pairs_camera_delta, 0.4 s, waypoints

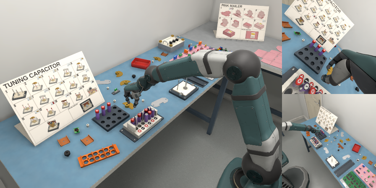R -45 45 1075, -2 80 60, -73 -42 54, 13, tips 15 27 124, 16 66 126, 6 44 72. Base. Camera 797, 3 -80 -60

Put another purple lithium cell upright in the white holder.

position x=-106 y=-18 z=+35 rotation rx=+0.7 ry=-3.1 rz=-2.0 grip=-1 thumb thumb_x=+0 thumb_y=+0 thumb_z=+0 index index_x=+0 index_y=+0 index_z=+0 middle middle_x=+0 middle_y=+0 middle_z=+2
